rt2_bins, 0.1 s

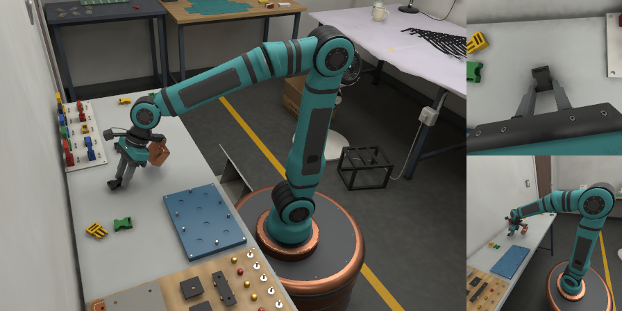R 565 -322 875, 46 -9 -89, -19 -98 0, 33. Base. Camera 1007 482 1632, -61 -51 -60, -66 75 4

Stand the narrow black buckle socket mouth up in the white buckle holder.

0 123 122 131 129 129 159 201 128 128 128
